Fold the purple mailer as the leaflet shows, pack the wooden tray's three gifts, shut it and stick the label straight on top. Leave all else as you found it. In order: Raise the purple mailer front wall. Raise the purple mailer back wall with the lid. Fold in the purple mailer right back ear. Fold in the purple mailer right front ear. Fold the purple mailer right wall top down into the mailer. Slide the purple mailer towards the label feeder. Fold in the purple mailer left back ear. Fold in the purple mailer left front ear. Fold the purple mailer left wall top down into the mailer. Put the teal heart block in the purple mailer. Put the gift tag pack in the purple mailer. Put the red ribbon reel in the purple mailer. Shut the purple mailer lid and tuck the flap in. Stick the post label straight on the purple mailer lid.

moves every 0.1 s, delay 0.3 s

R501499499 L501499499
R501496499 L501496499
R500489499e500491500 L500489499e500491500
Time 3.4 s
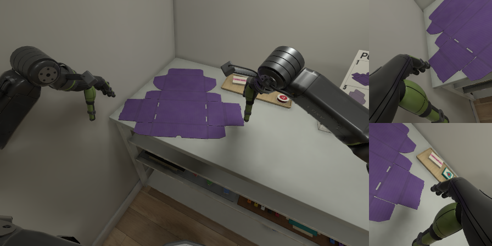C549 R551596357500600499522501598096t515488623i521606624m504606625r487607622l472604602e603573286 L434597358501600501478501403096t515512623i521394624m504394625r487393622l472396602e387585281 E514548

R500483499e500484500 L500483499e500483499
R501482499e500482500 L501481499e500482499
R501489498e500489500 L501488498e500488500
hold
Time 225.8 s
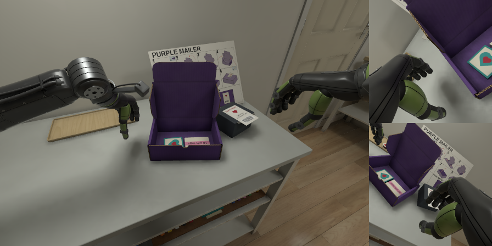C539 R556556329483597518459476588036t515521625i521572626m504572625r487572622l472575609e628554260 L457585363500600497493497400074t515498625i521409626m504408625r487408621l473408608e392551298 E513537

L475499543501502500500
L474500543
L473500542500502500500
L476507536
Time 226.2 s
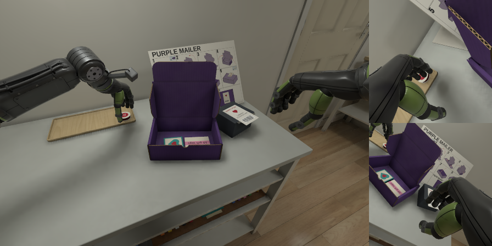C539 R556556329483597518459476588036t515521625i521572626m504572625r487572622l472575609e628554260 L444585385500600498489498401074t515498625i521409626m504408625r487408621l473408608e395551302 E513537

L482523526501501501500
L490527515
L497515506
hold
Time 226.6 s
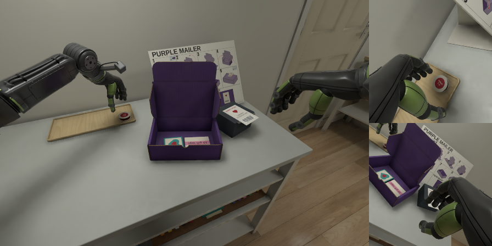C539 R556556329483597518459476588036t515521625i521572626m504572625r487572622l472575609e628554259 L435590398500600497487497401074t515498625i521409626m504408625r487408621l473408608e401553307 E513537

hold
hold
hold
hold
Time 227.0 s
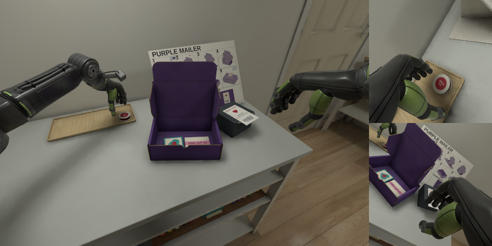C539 R556556329483597518459476588036t515521625i521572626m504572625r487572622l472575609e628554259 L434594400500600498487498401074t515498625i521409626m504408625r487408621l473408608e402555307 E513537

L502499499
hold
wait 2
L502512503t500499500m500501500r500502500l500501500
L504525507t500490500i500505500m500503500e507507505
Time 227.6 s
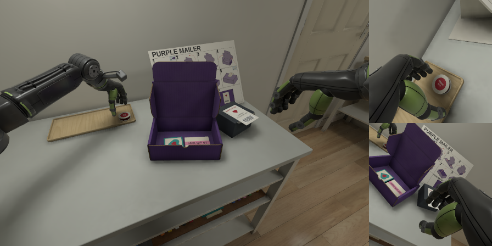C539 R556556329483597518459476588036t515521625i521572626m504572625r487572622l472575609e628554259 L434594400499600498487498401074t515498625i521409626m504408625r487408621l473408608e402555308 E513537

L503526506t500497500i500501500m500501500
L502517502t500487500i500507500m500505500
L500509498t500504500i500499500m500501500
L500501498m500499500
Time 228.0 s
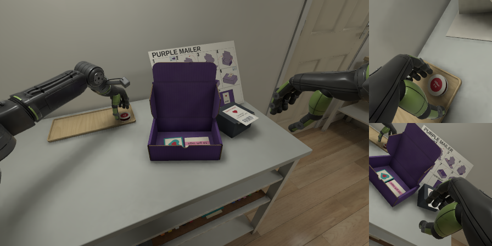C539 R556557329483597518459476588036t515521625i521572626m504572625r487572622l472575609e628554259 L435603403500600498487498401066t515492625i521412626m504410625r487410621l473412609e404558309 E513537

Li500496499m500498500
hold
Li500499500
L500501499
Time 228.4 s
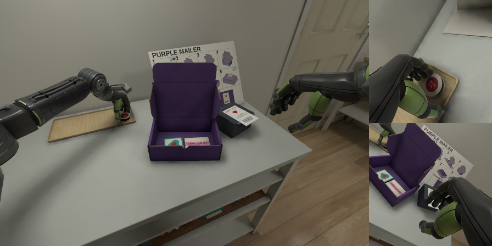C539 R556557329483597518459476588036t515521625i521572626m504572625r487572622l472575609e628554259 L435606403500600498487498401069t515495625i521411625m504411625r487410621l473412609e404559309 E513537

L500503499
L500504499
L500498499
Li500501500
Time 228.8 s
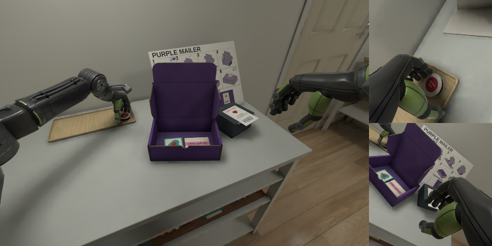C539 R556557329483597518459476588036t515521625i521572626m504572625r487572622l472575609e628554259 L435606403500600499487498401070t515496625i521410625m504411625r487410621l473412609e404559309 E513537

hold
hold
hold
hold
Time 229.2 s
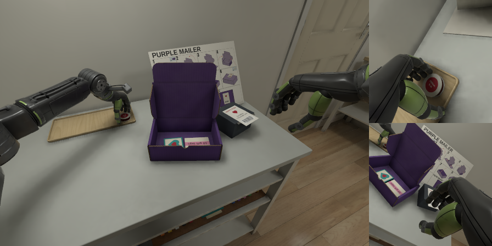C539 R556557329483597518459476588036t515521625i521572626m504572625r487572622l472575609e628554259 L435606403500600498487498401070t515496625i521411625m504410625r487410621l473412609e404559309 E513537

L500500497
L500501496
L499501495500501499500
L499501494
L499501493500500500500
L499501493m500501500
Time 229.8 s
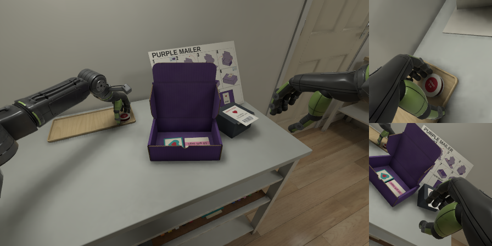C539 R556557329483597518459476588036t515521625i521572626m504572625r487572622l472575609e628554259 L435606402500600498487498401071t515496625i521411625m504410625r487410621l473412609e402560308 E513537

L499502493m500502500
L499502493
L500503496
L500504499m501502501
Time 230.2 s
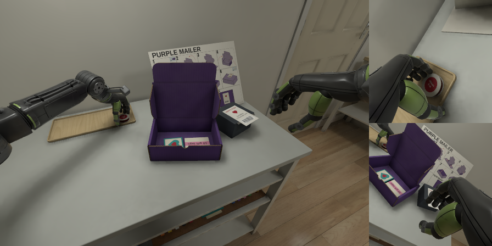C539 R556557329483597518459476588036t515521625i521572626m504572625r487572622l472575609e628554259 L435606400500600499487499401071t515496625i521410625m504410625r487410621l473412609e400560306 E513537

L500504500
hold
hold
Lm499499500
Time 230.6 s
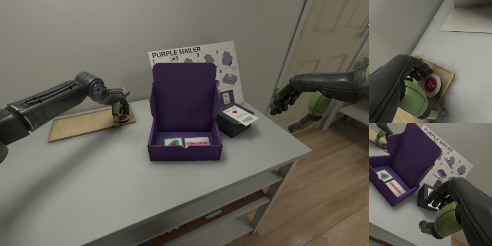C539 R556557329483597518459476588036t515521625i521572626m504572625r487572622l472575609e628554260 L435607399500600500487500401070t515496625i521410625m504410625r487410621l473412609e400560306 E513537

hold
hold
L500499499
L500502499
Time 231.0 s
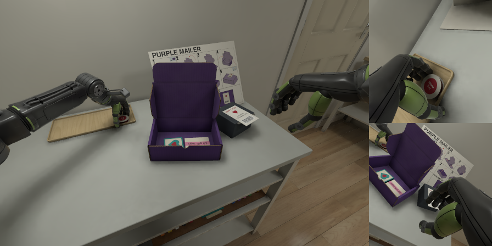C539 R556557329483597518459476588036t515521625i521572626m504572625r487572622l472575609e628554259 L435608399500600498487498401070t515496625i521411625m504411626r487410621l473412609e400560306 E513537

L500504499
L500504499
L500499499
Lm500499500
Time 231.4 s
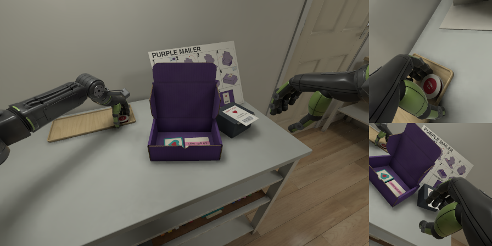C539 R556557329483597518459476588036t515521625i521572626m504572625r487572622l472575609e628554259 L435609399500600499487499401070t515496625i521411625m504411626r487410621l473412609e400561306 E513537

hold
hold
hold
hold
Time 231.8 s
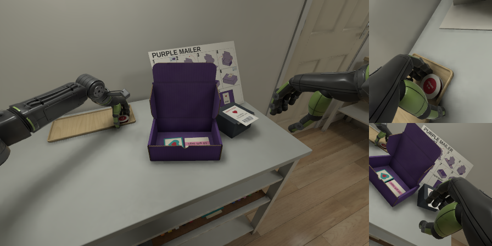C539 R556557329483597518459476588036t515521625i521572626m504572625r487572622l472575609e628554259 L435609399500600499487499401070t515496625i521411625m504411625r487410621l473412609e400561306 E513537

Lt500501500i500501500m501501500r500501500l499498500
L500498499t500497500i500505500m500505500r500505500l499502500
Lr500505500
Li500505500m500505500r500505500l500504500
L501498499t500497500i500505500m500505500r500505500l500504500
Li500505500m500505500r500505500l500504500
L501498499500500501500t500497500i500505500m500505500r500505500l500504500
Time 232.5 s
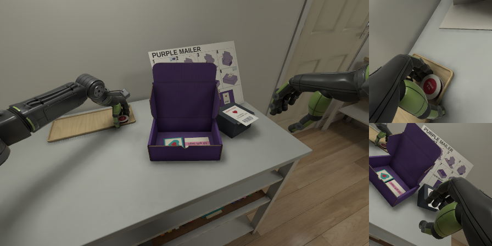C539 R556557329483597518459476588036t515521625i521572626m504572625r487572622l472575609e628554259 L435609399500600498487498401064t515494625i521415625m504415625r487415621l473414610e400561306 E513537

Lt500497500i500505500m500505500r500505500l500503500
Li500505500m500505500r500505500l500503500
Lt500501500i500501500m500501500r500505500l500505500
Lt500495500i500501500
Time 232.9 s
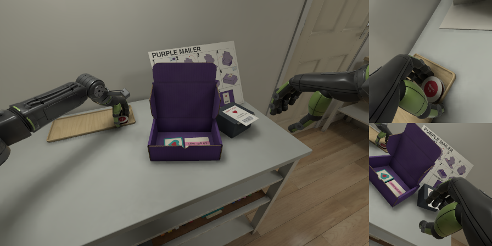C539 R556557329483597518459476588036t515521625i521572626m504572625r487572622l472575609e628554259 L435609399499600498487498401055t515491625i521421625m504421625r487421622l473420610e400561306 E513537

Lt500490499i500503499m500501499
Lt500488499i500505499m500502499
L500499499m500503499
Li500507500m500506500r500504500l500504500
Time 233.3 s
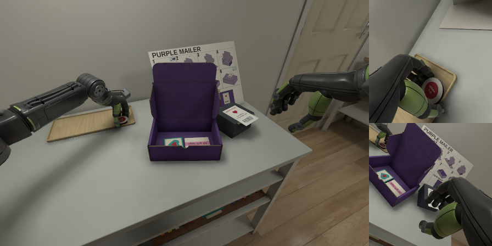C539 R556557329483597518459476588036t515521625i521572626m504572625r487572622l472575609e628554259 L435609399499600498487498401053t516491625i521423626m504422625r487426622l473425609e400561306 E513537

Lt500492500i500508500
Lt500490499i500508499m501506499r500504500l500504500
Lt500488499i499509499m501506499r500503500l499503500
hold
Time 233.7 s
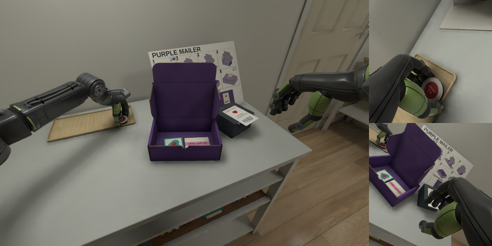C539 R556557329483597518459476588036t515521625i521572626m504572625r487572622l472575609e628554259 L435608399499600498487498401047t516486624i521425626m503424626r487430622l473428609e400560307 E513537

hold
hold
L500493498
L500485498
L500478499
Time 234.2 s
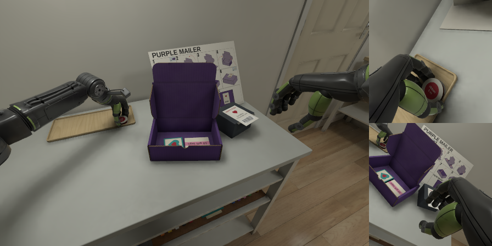C539 R556557329483597518459476588036t515521625i521572626m504572625r487572622l472575609e628554259 L435608399499600498487498401046t516486625i521425626m504424626r487433622l472431610e400560307 E513537

L500475499
L500472500
L501468500
L501467499
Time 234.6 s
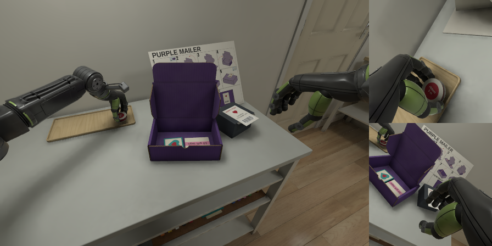C539 R556557329483597518459476588036t515521625i521572626m504572625r487572622l472575609e628554259 L435600399499600498487498401046t516486625i521426626m504425626r487433622l472431610e400558306 E513537

L503469496
L513481481
L525492464e484495486
L529497455
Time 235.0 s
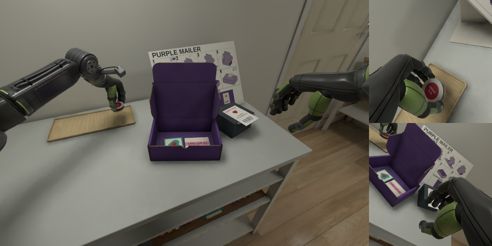C539 R556557329483597518459476588036t515521625i521572626m504572625r487572622l472575609e628554259 L435587399499600498487498401046t516486625i521426626m504425626r487433622l472431610e401553307 E513537

L529498454
L528499454499501499500
L526499453
L524499451499501500500
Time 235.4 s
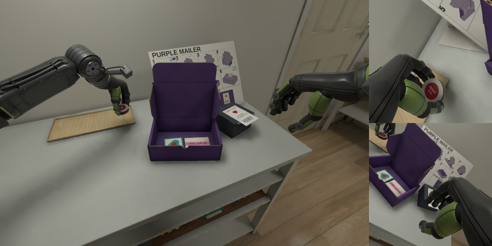C539 R556557329483597518459476588036t515521625i521572626m504572625r487572622l472575609e628554259 L447585382499600499487499401046t516486625i521426626m504425626r487433622l472431610e395552301 E513537

L522498450500501500500
L521498449
L520499450499501500500e496495495
L523499452
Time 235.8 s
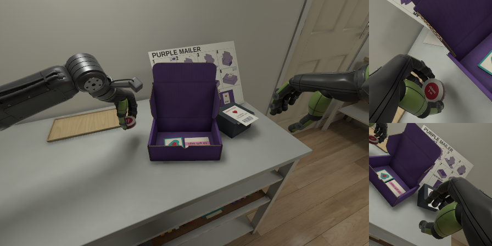C539 R556557329483597518459476588036t515521625i521572626m504572625r487572622l472575609e628554259 L458585361499600499485499401046t516486625i521426626m504425626r487433622l472431610e391552297 E513537

L527499456
L537498470499501499500
L547499486
L551500501500501500500
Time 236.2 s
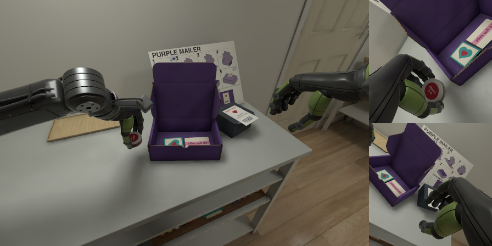C539 R556557329483597518459476588036t515521625i521572626m504572625r487572622l472575609e628554260 L468585340499600499484498401046t516486625i521426626m504425626r487433622l472431610e391550298 E513537

L551500512500501500500e548491532
L551499516
L550498517500501500500
L549499516
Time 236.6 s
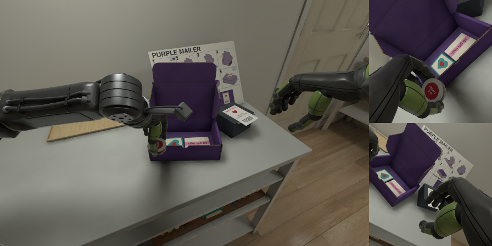C539 R556557329483597518459476588036t515521625i521572626m504572625r487572622l472575609e628554260 L489585340499600498483498401046t516486625i521426626m504425626r487433622l472431610e409547312 E513537

L546499515
L528499509501501499500
hold
L498499500
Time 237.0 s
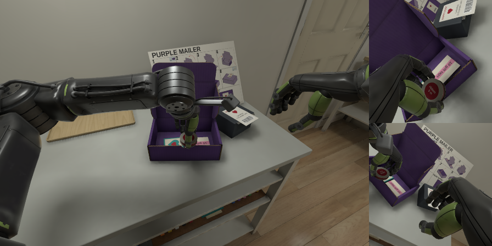C539 R556557329483597518459476588036t515521625i521572626m504572625r487572622l472575609e627554259 L511585348499600497482497402046t516486625i521426626m504425626r487433622l472431610e430546321 E513537

hold
hold
hold
hold
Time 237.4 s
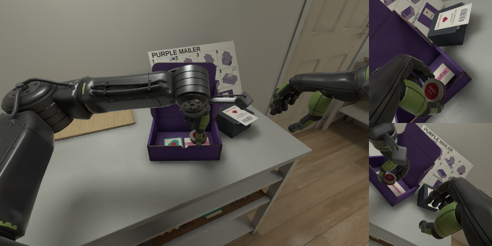C539 R556557329483597518459476588036t515521625i521572626m504572625r487572622l472575609e628554259 L513585349499600498481498402046t516486625i521426626m504425626r487433622l472431610e432546322 E513537

L498499499
hold
hold
hold
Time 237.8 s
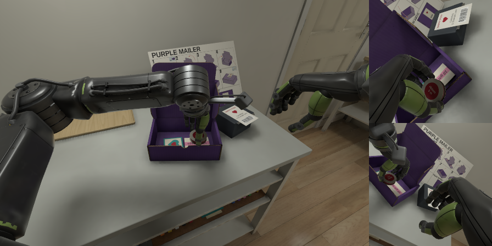C539 R556557329483597518459476588036t515521625i521572626m504572625r487572622l472575609e627554259 L513585349500600498481498402046t516486625i521426626m504425626r487433622l472431610e432546322 E513537

L499504514
L499509529
L500512533500499500500e505506502
L500514530e506506502
L499519521e502508501
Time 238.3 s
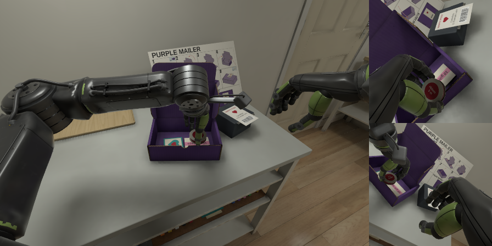C539 R556557329483597518459476588036t515521625i521572626m504572625r487572622l472575609e628554260 L513587353500600498482498402046t516486625i521426626m504425626r487433622l472431610e432548322 E513537

L499524510e501512501
L499524504
L499522500
L499518499
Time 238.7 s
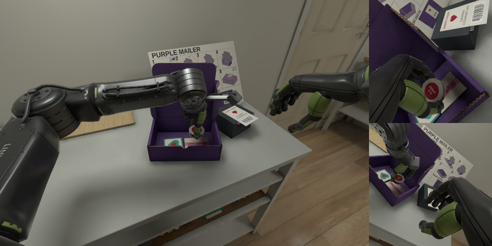C539 R556557329483597518459476588036t515521625i521572626m504572625r487572622l472575609e627554259 L513594364499600498482498402046t516486625i521426626m504425626r487433622l472431610e433552322 E513537

L499513499
L499506499
hold
hold
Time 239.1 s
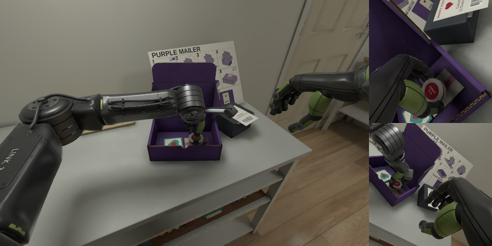C539 R556557329483597518459476588036t515521625i521572626m504572625r487572622l472575609e628554259 L513604365499600498482498402046t516486625i521426626m504425626r487433622l472431610e433556323 E513537

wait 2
L499500499
L499502499
L500503499
L500503500
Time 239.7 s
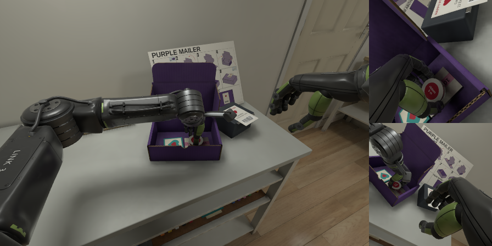C539 R556557329483597518459476588036t515521625i521572626m504572625r487572622l472575609e628554259 L513605365500600498482498402046t516486625i521426626m504425626r487433622l472431610e433557323 E513537

L499505500
L499498499
hold
hold
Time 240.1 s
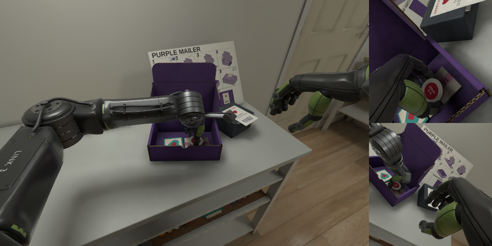C539 R556557329483597518459476588036t515521625i521572626m504572625r487572622l472575609e628554259 L513606365500600498482498402045t515486625i521426626m504425626r487433622l472431610e433558323 E513537

hold
hold
Lt502488499i500507499m499506499
Rt500504499i500497499r500497500l500497500 Lt501494499i500504499m500503499
Rt501510498i500494499m500498500 L499499500t499500500i499500500m501500500
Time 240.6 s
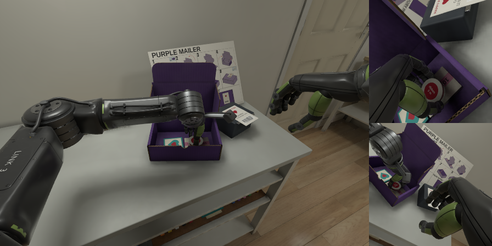C539 R556557329483597518459476588036t515521625i521572626m504572625r487572622l472575609e628554259 L513606365500600498482498402045t516486625i521426626m504425626r487433622l472431610e433557323 E513537

Rt500504499i500497499m500499500r500498500 Lt499502500i500498500m501497500r500498500l500498500
Rt501509498i500495499m500498499 Lt499504500i500496500m500495500r500495500l500495500
Rt500499500i500500501m500499500 L500494500t500506500i500490500m500492500r500489500l500487500
Rt500504500i500498500m500498500 L500485500t500502500i500492500m500495500r500488500l501488500
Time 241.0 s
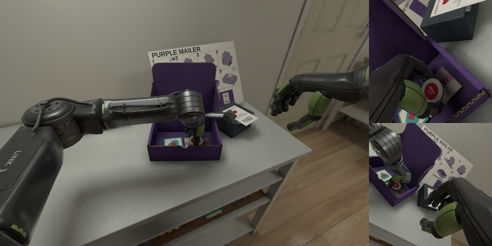C539 R556557329483597518459476588027t515527623i521567625m504571625r487570622l472572609e628554259 L513606365500600498482498402048t516488625i521425626m504424626r487432622l472430610e433557323 E513537

R498508506498501502500t499494502i500503501m500499501 L500475500t500499500i500496500r500490500
R496523518495502505500i500503500 L499467498l500496499
R494534527494502507500 L499466491
R492537529494503507500 L500470479
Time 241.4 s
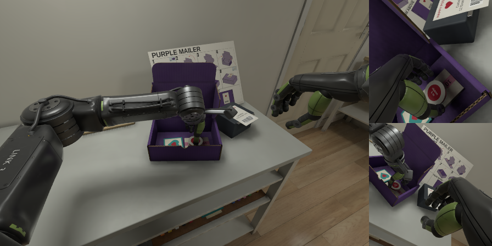C539 R556558330482597517460477588024t515529624i521566625m504569625r487570622l472572609e627555260 L513600365500600498482498402059t516491625i521416626m504417626r487419622l473417610e433555323 E513537

R487535526494503506500 L500477468e497485498
R478531522495502505500 L500483462e496487498
R471528517495502506500 L493480469501500499500e493490497
R466528512492504509500 L483469484503498496500e481486493
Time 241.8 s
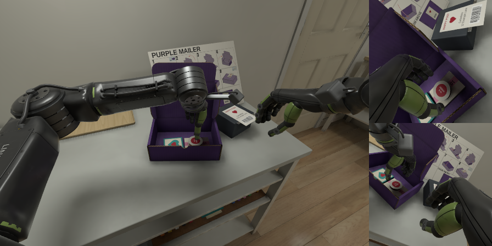C539 R551574342473596508465482592030t515524625i521569625m504569625r487570622l472572609e623563266 L513588357500600498482498402058t516490625i521417626m504417626r487417622l472415609e432548322 E513537

R462526508490505511500 L476460495505497494500e475485490
R460524506489504512500 L474457498505497494500
R459516506490504512500 L475458500505497495500
R457505505491504510500 L476457503505496495500
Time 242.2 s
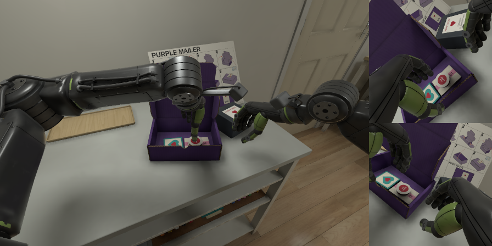C539 R537587347461592498472490595030t515524625i521569625m504569625r487570622l472572609e615570275 L507575349505600503485504401058t516490625i521417626m504417626r487417622l472415609e425542319 E513537

R466497503494503507500 L478457507505496494500
R484497500 L479458511506496494500
R498498499 L482459516506496494500e489489491
R501499499500500500500 L486461521506497494500e492491493
